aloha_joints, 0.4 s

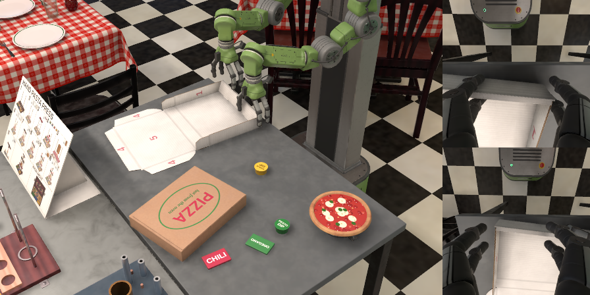R joints -17 -22 79 56 122 146 46, 457 -85 79, 0 0 -100, -4 100 0, 100, tips 19 -57 147, 18 58 146, -18 59 147, -18 -60 147. L joints -13 -14 61 61 52 -138 -26, 480 109 29, 1 0 -100, 3 100 0, 110, tips 18 64 147, 18 -62 147, -18 -60 147, -18 62 147. Torso joints 684. Base. Camera 1530 1422 1241, -44 -64 -63, -81 58 -3
[-0.222, -0.250, 1.072, 1.070, 0.913, -2.412, -0.458, 0.87, 0.018, 0.064, 0.147, 0.018, -0.062, 0.147, -0.018, -0.060, 0.147, -0.018, 0.062, 0.147, -0.288, -0.390, 1.373, 0.969, 2.121, 2.552, 0.796, 0.79, 0.019, -0.057, 0.147, 0.018, 0.058, 0.146, -0.018, 0.059, 0.147, -0.018, -0.060, 0.147, 0.684, 0.000, 0.000, 0.000]

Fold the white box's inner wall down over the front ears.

[-0.227, -0.245, 1.063, 1.063, 0.898, -2.414, -0.460, 0.86, 0.018, 0.064, 0.147, 0.018, -0.061, 0.147, -0.018, -0.059, 0.148, -0.018, 0.064, 0.146, -0.311, -0.402, 1.448, 0.870, 2.178, 2.470, 0.316, 0.71, 0.019, -0.055, 0.147, 0.018, 0.049, 0.146, -0.018, 0.051, 0.147, -0.018, -0.052, 0.147, 0.683, 0.000, 0.000, 0.000]
